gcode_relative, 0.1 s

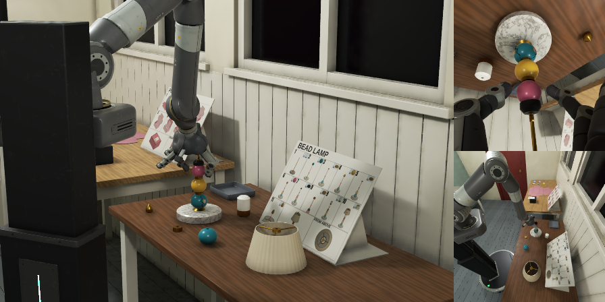R 618 -37 175, 53 10 -84, 1 99 12, 59, tips 0 -42 176, 30 122 160, 0 40 178, -30 123 159. Base. Camera -1378 -1000 749, 90 38 -23, 39 -92 0

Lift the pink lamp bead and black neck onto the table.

G91 G1 X4.8 Y0.1 Z-1.2 A0.0 B0.0 C0.0 S57.9
M100 (thumb) 0.0 1.7 -0.1
M100 (middle) 0.0 -1.7 -0.1
